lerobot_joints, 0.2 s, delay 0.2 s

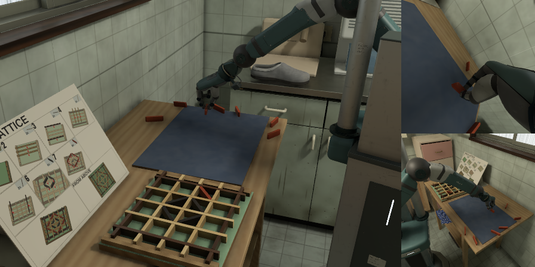R joints -98 39 91 8 -18, -39 661 89, 17 14 -98, -38 92 7, 0, tips 15 37 124, 16 56 125, 6 41 64. Torso joints 545. Base. Camera -1169 -69 662, 74 49 -45, 56 -83 1
{"j1.pos": -98.2, "j2.pos": 38.7, "j3.pos": 91.0, "j4.pos": 8.0, "j5.pos": -17.9, "grip.pos": 0, "thumb_x.pos": 15.3, "thumb_y.pos": 37.1, "thumb_z.pos": 123.8, "index_x.pos": 16.1, "index_y.pos": 55.6, "index_z.pos": 125.0, "middle_x.pos": 5.8, "middle_y.pos": 41.0, "middle_z.pos": 63.7, "t1.pos": 545.4, "forward.pos": 0.0, "left.pos": 0.0, "turn_left.pos": 0.0}

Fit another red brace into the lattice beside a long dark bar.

{"j1.pos": -98.4, "j2.pos": 38.7, "j3.pos": 91.0, "j4.pos": 8.0, "j5.pos": -17.8, "grip.pos": 0, "thumb_x.pos": 16.3, "thumb_y.pos": 44.3, "thumb_z.pos": 121.6, "index_x.pos": 17.2, "index_y.pos": 47.9, "index_z.pos": 122.4, "middle_x.pos": 5.7, "middle_y.pos": 41.1, "middle_z.pos": 63.6, "t1.pos": 545.4, "forward.pos": -41.0, "left.pos": -2.6, "turn_left.pos": 7.1}
